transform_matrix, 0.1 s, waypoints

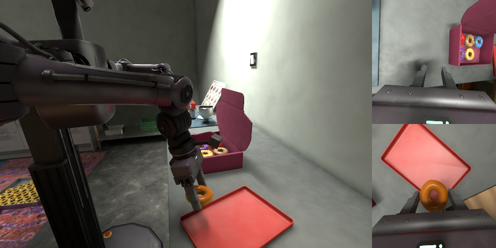R 395 -355 105, 24 -11 -96, -45 -89 -1, 67. L 471 308 169, 28 -40 -87, -7 -92 39, 35. Base. Camera 306 -732 431, 16 94 -31, 98 -19 -6
right matrix: 0.859 -0.454 0.237 0.395 -0.440 -0.891 -0.114 -0.355 0.263 -0.006 -0.965 0.105; gripper: 0.067
left matrix: 0.957 -0.073 0.281 0.471 0.047 -0.917 -0.395 0.308 0.287 0.391 -0.874 0.169; gripper: 0.035
base: 0.000 0.000 0.000

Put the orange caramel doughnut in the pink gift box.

right matrix: 0.860 -0.457 0.225 0.406 -0.442 -0.889 -0.116 -0.325 0.254 0.000 -0.967 0.121; gripper: 0.065
left matrix: 0.957 -0.073 0.281 0.472 0.047 -0.917 -0.396 0.309 0.287 0.392 -0.874 0.168
